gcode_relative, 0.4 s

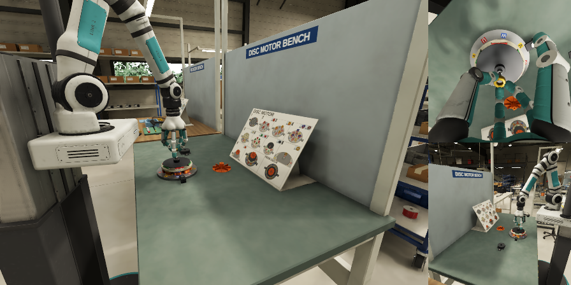R 311 220 118, 0 0 -100, 96 27 0, 19, tips 0 -17 145, 90 -29 145, 10 14 146, -10 14 146, -89 -29 145. Base. Camera 334 -635 389, 17 94 -28, 98 -18 -1

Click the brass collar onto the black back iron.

G91 G1 X1.3 Y0.3 Z-4.7 A-0.6 B-0.2 C0.0 S4.1
